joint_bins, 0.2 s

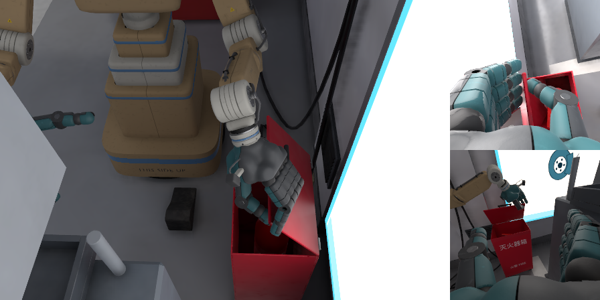R joints 36 17 76 97 -69 23, 668 -33 803, 28 96 -8, 95 -28 -10, 156, tips 0 -96 181, 43 93 184, 14 93 184, -14 93 184, -43 93 184. L joints 46 28 73 5 -81 78, 772 438 723, 53 32 -79, -13 -88 -45, 6, tips 0 15 177, 43 -17 182, 14 -17 182, -14 -17 182, -43 -17 182. Torso joints 312. Camera 1158 387 1503, -58 -7 -81, -5 100 -5

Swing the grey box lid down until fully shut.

128 128 128 128 128 128 255 128 128 128 128 128 128 128 128 128 128 128 128 128 128 128 125 105 121 91 139 116 29 128 137 131 128 124 129 128 124 129 128 124 129 128 124 129 128
